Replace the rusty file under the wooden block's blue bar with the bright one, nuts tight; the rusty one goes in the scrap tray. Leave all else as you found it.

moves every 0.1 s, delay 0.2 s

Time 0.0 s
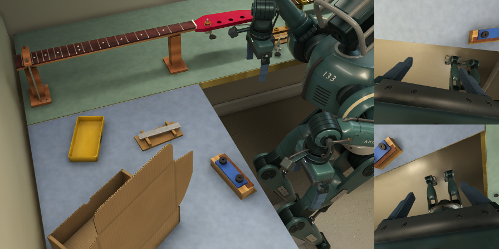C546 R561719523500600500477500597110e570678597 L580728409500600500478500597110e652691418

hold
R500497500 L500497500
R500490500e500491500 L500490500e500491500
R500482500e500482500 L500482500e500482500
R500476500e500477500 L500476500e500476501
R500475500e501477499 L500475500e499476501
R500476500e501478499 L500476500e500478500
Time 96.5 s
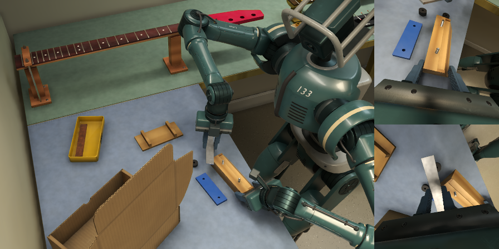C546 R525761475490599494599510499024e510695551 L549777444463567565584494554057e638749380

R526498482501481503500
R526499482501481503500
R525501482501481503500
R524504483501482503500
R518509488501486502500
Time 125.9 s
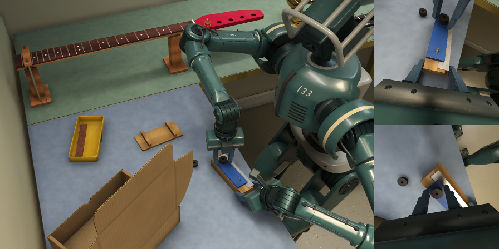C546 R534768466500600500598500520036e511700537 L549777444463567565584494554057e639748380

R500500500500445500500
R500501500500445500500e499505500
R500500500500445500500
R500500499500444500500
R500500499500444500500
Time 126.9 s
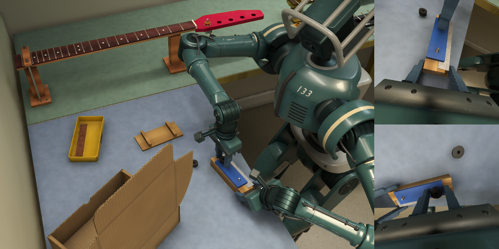C546 R534767466500600499440500580036e509709538 L549777444463567565584494554057e639748380

R500500500500456500500e500501500
R500501500500470500486
R500500500500493500500
R500500500500517500500
R500500500500537500500
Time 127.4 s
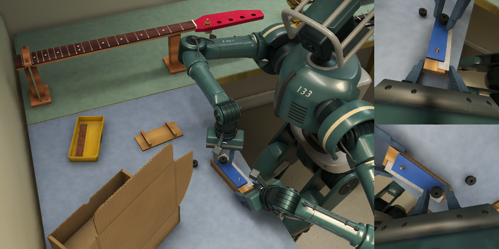C546 R534768466500600500400500509035e509711537 L549777444463567565584494554057e638749380

R500500500500549500500
R500500500500555500500
R499500500500556500500e501493500
R499500500500555500500
R499500500500556500500
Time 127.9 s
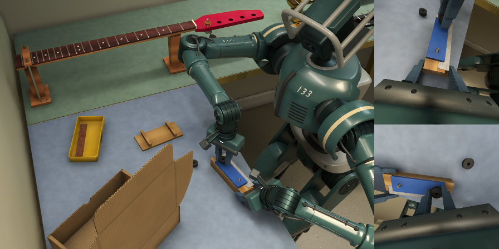C546 R534768466500600500419500559024e509709538 L549777444463567565584494554057e638749380

R499500500500556500500
R499500500501556500500e502490500
R499500501501556500500
R499500501500556500500
R499500501500556500500
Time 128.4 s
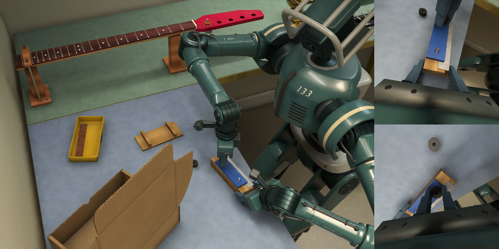C546 R534768466500600500516500599024e510706537 L549777444463567565584494554057e638749380

R499500501501556500500
R499500501501556500500
R499500501501556500500
R499500501501556500500e504488498
R499500501501555500500
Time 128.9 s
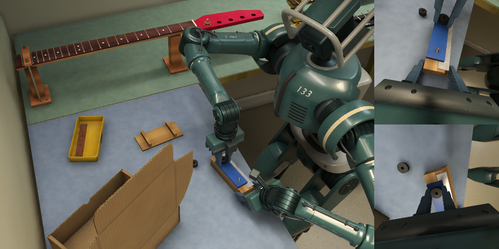C546 R534768466500600500592500539024e510702537 L549777444463566565584494554057e638749380

R499500501501556500500
R500500501500556500500
R500500501501556500500
R500500501501555500500
R500500500501556500500e506486497
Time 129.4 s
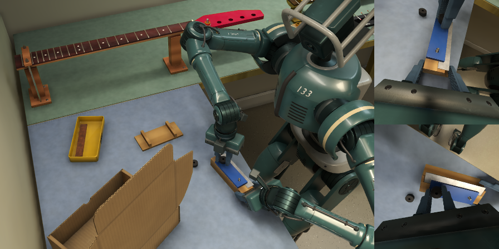C546 R534768466500600500587499451024e512697537 L549777444463566565584494554057e638749380

R500500500500556500500
R500500500501556500500
R500500500501555500500
R500499500500556500500
R500499500500553500500
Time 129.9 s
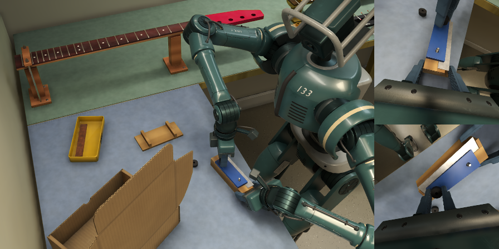C546 R534768466500600500496500400024e515690536 L549777444463567565584494554057e638748380

R500499500501544500500
R500499499501533500500
R500499499500518500500
R500500500500506500500
hold
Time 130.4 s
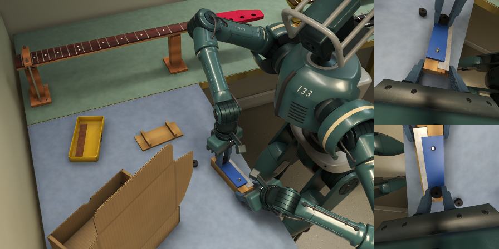C546 R534768466500600500425500434024e518685534 L549777444463567565584494554057e639748380

hold
R500499500500489500512
R500499500500476500500
R500499500500462500500
R499501500500451500500
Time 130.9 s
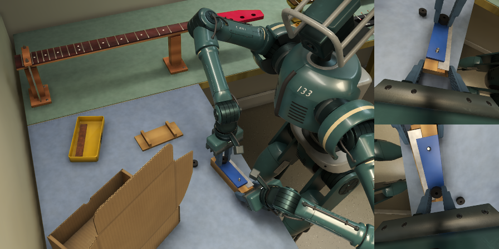C546 R534768466500600500422500437024e518685535 L549777444463567565584494554057e639748380

R499501499500447500500
R500500499500445500500e495511501
R500500500500445500500
R500501500500446500500
R500501500500445500500
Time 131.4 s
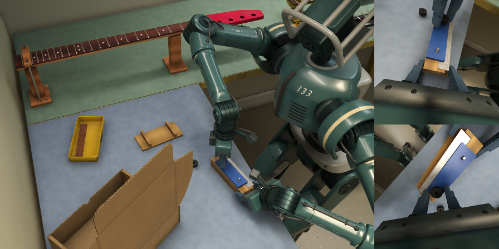C546 R534768466500600500485500401036e515691536 L549777444463567565584494554057e639748380

R500500500500445500500
R500500500500445500500
R500500500500446500500
R500500500499445500500
R500500500500445500500e498507500
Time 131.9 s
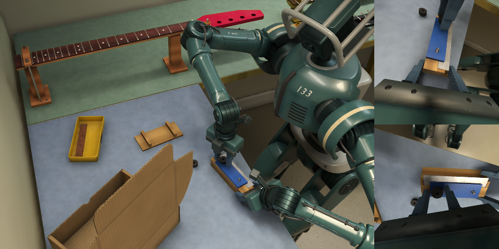C546 R534768466500600500581500441036e512697537 L549777444463567565584494554057e638748380

R500501500500445500500
R500501499500445500500
R500500500500445500500
R500500500500445500500
R500500500500445500500
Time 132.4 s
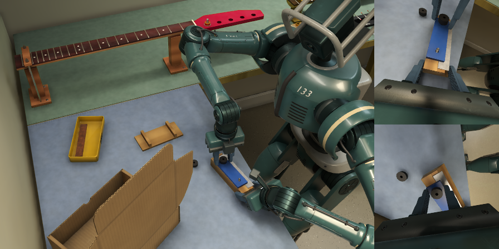C546 R534768466500600500593500536036e510702537 L549777444463567565584494554057e638749380

R500501500500445500500
R500500500500446500500e499504500
R500500499500445499500
R500500499500445500500
R500501500500445500500
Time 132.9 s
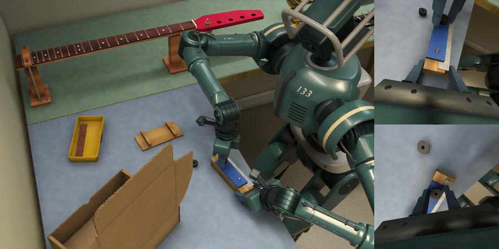C546 R534768466500600500521500598036e509706538 L549777444463567565584494554057e639748380

R500500500500445500500
R500500500500445500500
R499500500500445500500
R500500500500447500500
R500500500500456500500
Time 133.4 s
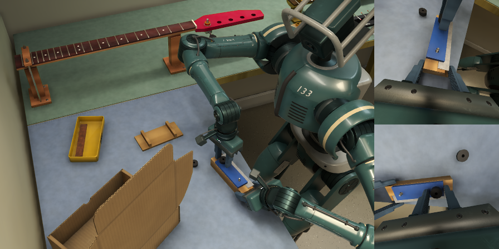C546 R534768466500600500437500577036e509710538 L549777444463567565584494554057e639748380

R500501500500470500485
R500500500500494500500e501496499
R500500499500517500500
R499500499500537500500
R499500500500549500500
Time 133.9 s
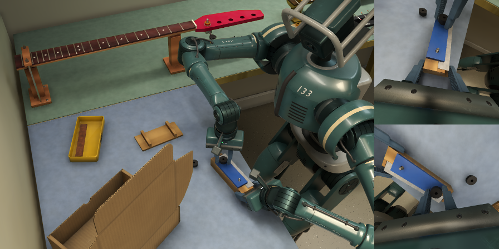C546 R534768466500600500401500516024e508711538 L549777444463567565584494554057e639748380

R499500500501553500500
R499500500501555500500
R499500500500556500500
R499500500500555501500
R499500501501554500500e502489500
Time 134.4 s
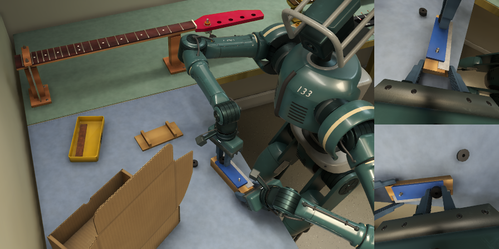C546 R534768466500600500445500584024e509709537 L549777444463567565584494554057e638748380

R498500501501555500500
R498500501501555500500
R498500501501555501500
R499500501501555501500
R499499501501555500500
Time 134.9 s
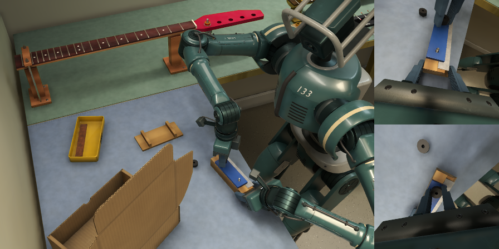C546 R534768466501600500540500592024e510705537 L549777444463567565584494554057e638749380

R499500502501556500500
R499500502501555500500
R499499502501555500500
R499499501501555500500e504487499
R499499501501555500500
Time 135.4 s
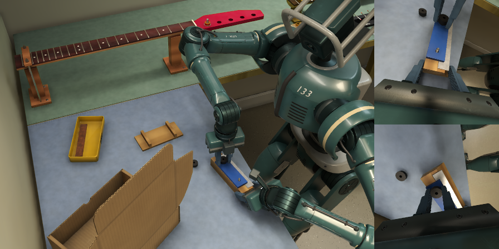C546 R534768466500600500599500516024e510702537 L549777444463566565584494554057e638749380

R500499501501555500500
R500499501501555500500
R500499501501555500500
R500499501501554500500
R500500500501555500500
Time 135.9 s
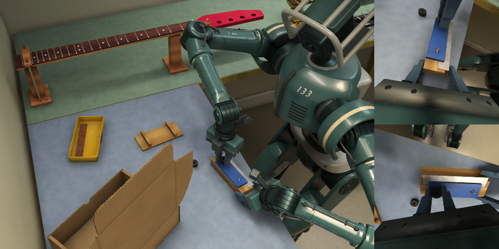C546 R534768466500600500567500426024e512696537 L549777444463566565584494553057e638749380

R500499500501555500500e507485497
R500499500500555500500
R500499500500555500500
R500499500500553500500
R500499499501543500500
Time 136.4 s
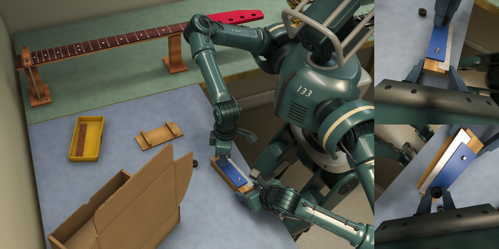C546 R534768466500600500475500403024e515689536 L549777444463567565584494554057e638748380

R500499499501532500500
R500500500500518500500
R500500500
hold
hold
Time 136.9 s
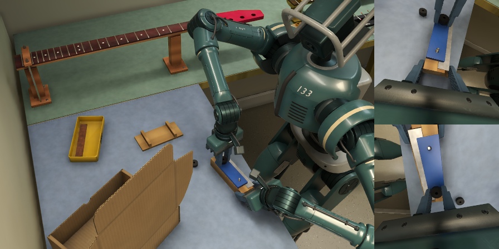C546 R534768466500600500420500440024e518685534 L549777444463567565584494554057e639748380

R500499500500488500512
R500499500500475500500
R500500500500460500500
R500501500501449500500
R500501499501444500500
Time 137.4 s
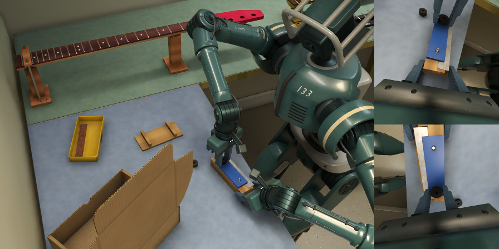C546 R534768466500600500430500428033e517686535 L549777444463567565584494554057e639748380

R500500499500443500500
R500500500500443500500
R500500500500443500500
R500501500500443500500
R499500499500443500500e496509502
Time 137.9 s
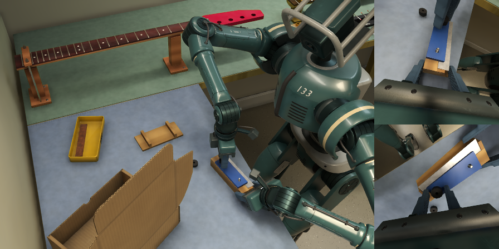C546 R534768466500600500520500402036e514693536 L549777444463567565584494554057e639748380

R500500500500443500500
R500500499500442500500
R500501500500443500500
R500500499500443500500
R500501500500443499500
